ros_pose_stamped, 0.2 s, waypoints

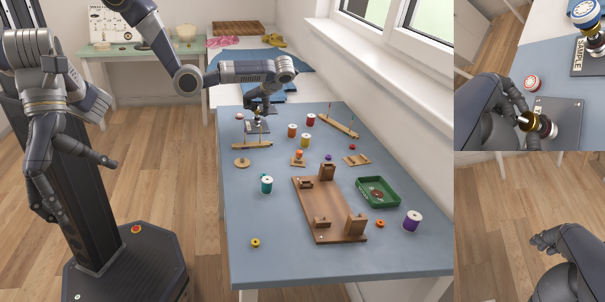R 347 -274 254, 52 20 -83, -15 -94 -32, 96, tips 15 -12 123, 21 106 124, 4 106 125, -13 107 122, -28 104 102. L 412 451 56, 0 0 -100, 91 -41 -1, 14, tips 17 -26 107, 18 -68 108, 7 -43 74, -10 -40 66, -21 -39 59. Base. Camera 713 -522 591, -33 75 -57, 92 40 -1
right_pose: {position: {x: 0.3474, y: -0.2740, z: 0.2545}, orientation: {x: -0.949, y: 0.115, z: -0.260, w: 0.134}}
right_gripper: {position: 0.0960}
right_thumb: {thumb_x: 0.0149, thumb_y: -0.0120, thumb_z: 0.1231}
right_index: {index_x: 0.0211, index_y: 0.1056, index_z: 0.1242}
right_middle: {middle_x: 0.0039, middle_y: 0.1063, middle_z: 0.1253}
right_ring: {ring_x: -0.0125, ring_y: 0.1067, ring_z: 0.1216}
right_little: {little_x: -0.0281, little_y: 0.1044, little_z: 0.1022}
left_pose: {position: {x: 0.4119, y: 0.4512, z: 0.0562}, orientation: {x: -0.838, y: -0.545, z: 0.001, w: 0.002}}
left_gripper: {position: 0.0143}
left_thumb: {thumb_x: 0.0171, thumb_y: -0.0260, thumb_z: 0.1068}
left_index: {index_x: 0.0175, index_y: -0.0675, index_z: 0.1079}
left_middle: {middle_x: 0.0065, middle_y: -0.0432, middle_z: 0.0742}
left_ring: {ring_x: -0.0100, ring_y: -0.0400, ring_z: 0.0662}
left_little: {little_x: -0.0215, little_y: -0.0391, little_z: 0.0594}
base: {forward: 0.0000, left: 0.0000, turn_left: 0.000}

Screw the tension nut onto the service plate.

right_pose: {position: {x: 0.3468, y: -0.2744, z: 0.2546}, orientation: {x: -0.949, y: 0.115, z: -0.260, w: 0.135}}
left_pose: {position: {x: 0.4114, y: 0.4510, z: 0.0563}, orientation: {x: -0.840, y: -0.543, z: 0.001, w: 0.001}}
left_thumb: {thumb_x: 0.0178, thumb_y: -0.0267, thumb_z: 0.1066}
left_index: {index_x: 0.0175, index_y: -0.0675, index_z: 0.1078}
left_middle: {middle_x: 0.0066, middle_y: -0.0432, middle_z: 0.0736}
left_ring: {ring_x: -0.0100, ring_y: -0.0401, ring_z: 0.0657}
left_little: {little_x: -0.0214, little_y: -0.0389, little_z: 0.0596}
base: {forward: 0.0002, left: -0.0001, turn_left: 0.000}
